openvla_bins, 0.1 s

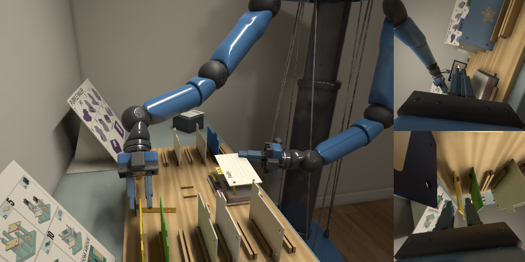R -131 171 627, 14 90 -41, 98 -7 20, 28. L 151 83 905, -100 -8 6, -4 88 47, 2. Base. Camera 489, 1 -93 -36

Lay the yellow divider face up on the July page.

128 128 128 128 128 128 1 128 129 129 128 128 128 0 128 128 128
